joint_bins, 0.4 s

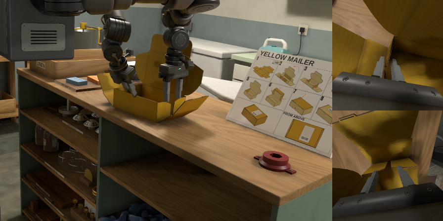R joints 96 13 -113 91 -67 3 66, 541 -111 86, 4 1 -100, -98 -21 -4, 54. L joints 95 2 -127 113 -71 -37 34, 509 116 50, 52 10 -85, 19 -98 0, 20. Torso joints 804. Base. Camera -338 -1216 454, 59 76 -29, 80 -59 8

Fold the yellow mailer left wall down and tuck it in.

125 127 128 127 130 126 128 109 137 133 134 138 126 134 131 47 128 128 128 128
